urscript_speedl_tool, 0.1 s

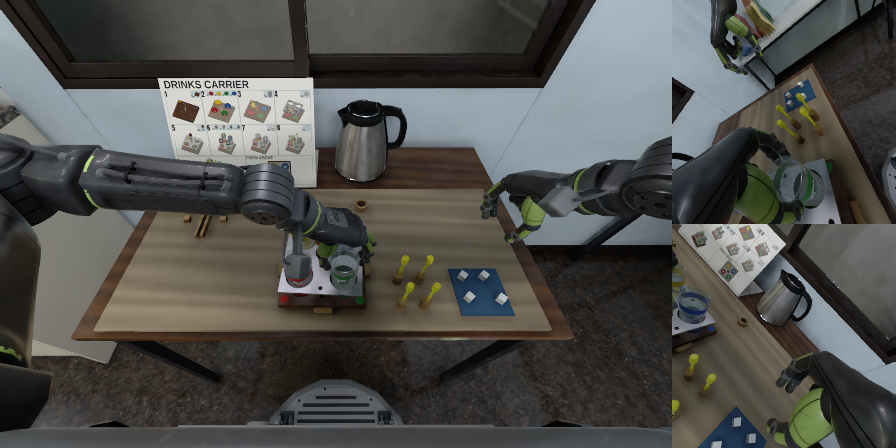R 291 370 293, 0 100 0, -25 0 97, 40, tips 15 19 124, 24 74 125, 6 75 125, -10 40 66, -21 39 60. L 16 444 261, 0 100 1, -97 1 -26, 52, tips 15 -13 124, 24 -80 125, 6 -81 125, -10 -42 56, -22 -41 51. Base. Head 0 52. Camera 585, 0 78 62, 100 0 0

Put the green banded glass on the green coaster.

speedl(in_tool([0.000, 0.000, 0.000, 0.00, 0.00, 0.00]), a=5) # right
rq_move(148) # right
set_thumb([0.000, 0.000, 0.000]) # right
set_index([0.000, 0.000, 0.000]) # right
set_middle([0.000, 0.000, 0.000]) # right
set_ring([0.000, 0.000, 0.000]) # right
set_little([0.000, 0.000, 0.000]) # right
speedl(in_tool([0.002, 0.000, 0.036, 0.00, 0.00, 0.00]), a=5) # left
rq_move(156) # left
set_thumb([0.000, 0.000, 0.000]) # left
set_index([0.000, 0.000, 0.000]) # left
set_middle([0.000, 0.000, 0.000]) # left
set_ring([0.000, 0.000, 0.000]) # left
set_little([0.000, 0.000, 0.000]) # left
set_base([0.000, 0.000, 0.00])
set_head([0.00, 0.00])
